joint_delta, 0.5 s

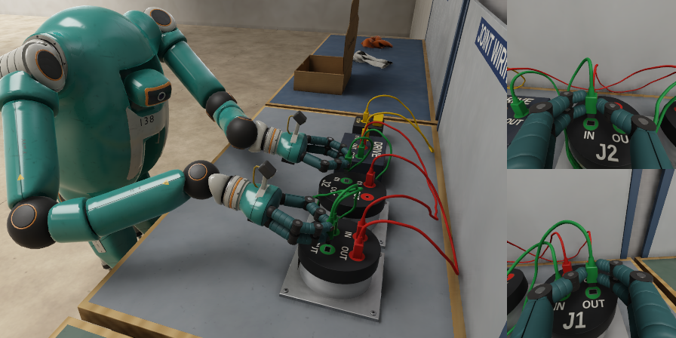R joints 34 46 -21 102 -6 -44 146, 661 -317 128, 98 -5 -17, -5 -100 2, 11, tips 0 -14 144, 12 14 146, -12 14 146. L joints 63 -2 -43 69 -37 -70 159, 663 -78 131, 98 8 -18, 8 -100 -3, 11, tips 0 14 143, 12 -14 146, -12 -14 146. Torso joints 476. Base. Camera 719 -854 539, -28 82 -49, 95 32 -1

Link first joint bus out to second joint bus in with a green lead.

R492480499480471514508489t500524488i500477489m500479491 L480495505482477536517489t500477488i500521490m500521490 B500500500
